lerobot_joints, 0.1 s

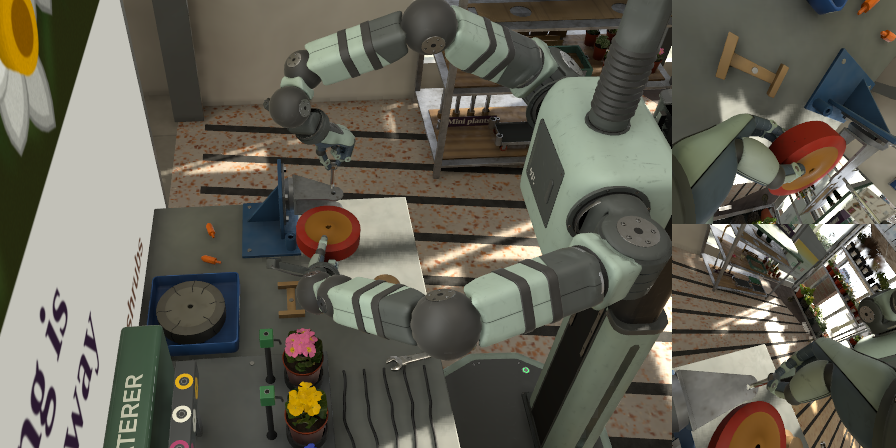R joints 127 -12 -10 69 -62 -92 -145, 473 -164 186, 1 -1 -100, -89 -46 -1, 2, tips 13 29 104, 13 50 105, 6 38 53, -8 36 47. L joints 94 27 56 85 7 -36 70, 495 -38 82, -16 -99 4, 1 4 100, 29, tips 12 -19 104, 20 -60 105, 5 -61 105, -8 -36 47. Torso joints 762. Base. Camera 524 860 1082, -4 -69 -72, -100 4 2
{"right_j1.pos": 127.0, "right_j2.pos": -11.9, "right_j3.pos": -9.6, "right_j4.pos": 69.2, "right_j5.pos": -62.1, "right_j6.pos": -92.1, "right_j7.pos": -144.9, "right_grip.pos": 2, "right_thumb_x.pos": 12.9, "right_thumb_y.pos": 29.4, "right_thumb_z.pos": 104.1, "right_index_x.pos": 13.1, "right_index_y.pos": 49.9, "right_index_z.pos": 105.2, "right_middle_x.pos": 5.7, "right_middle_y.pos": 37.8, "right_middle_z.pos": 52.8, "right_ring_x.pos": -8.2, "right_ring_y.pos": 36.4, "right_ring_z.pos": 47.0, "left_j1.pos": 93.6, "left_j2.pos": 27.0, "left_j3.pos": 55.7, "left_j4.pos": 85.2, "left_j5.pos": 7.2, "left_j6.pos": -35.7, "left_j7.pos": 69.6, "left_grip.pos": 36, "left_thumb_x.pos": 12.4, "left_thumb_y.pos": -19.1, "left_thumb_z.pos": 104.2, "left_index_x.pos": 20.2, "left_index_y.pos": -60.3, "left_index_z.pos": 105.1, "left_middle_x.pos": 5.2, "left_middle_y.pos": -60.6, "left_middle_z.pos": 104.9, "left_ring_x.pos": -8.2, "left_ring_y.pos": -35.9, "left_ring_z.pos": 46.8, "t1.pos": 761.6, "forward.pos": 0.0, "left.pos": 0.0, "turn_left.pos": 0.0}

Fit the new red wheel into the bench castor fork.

{"right_j1.pos": 127.0, "right_j2.pos": -12.0, "right_j3.pos": -9.7, "right_j4.pos": 69.3, "right_j5.pos": -62.2, "right_j6.pos": -92.0, "right_j7.pos": -144.9, "right_grip.pos": 0, "right_thumb_x.pos": 14.3, "right_thumb_y.pos": 41.1, "right_thumb_z.pos": 100.1, "right_index_x.pos": 15.3, "right_index_y.pos": 36.6, "right_index_z.pos": 100.4, "right_middle_x.pos": 5.7, "right_middle_y.pos": 37.9, "right_middle_z.pos": 52.8, "right_ring_x.pos": -8.2, "right_ring_y.pos": 36.5, "right_ring_z.pos": 47.0, "left_j1.pos": 92.9, "left_j2.pos": 25.2, "left_j3.pos": 56.8, "left_j4.pos": 84.4, "left_j5.pos": 7.1, "left_j6.pos": -35.2, "left_j7.pos": 70.9, "left_grip.pos": 17, "left_thumb_x.pos": 16.4, "left_thumb_y.pos": -54.1, "left_thumb_z.pos": 89.2, "left_index_x.pos": 17.3, "left_index_y.pos": -40.8, "left_index_z.pos": 98.9, "left_middle_x.pos": 4.6, "left_middle_y.pos": -41.9, "left_middle_z.pos": 97.8, "left_ring_x.pos": -8.2, "left_ring_y.pos": -35.1, "left_ring_z.pos": 47.5, "t1.pos": 761.7, "forward.pos": -0.1, "left.pos": 0.2, "turn_left.pos": 0.0}
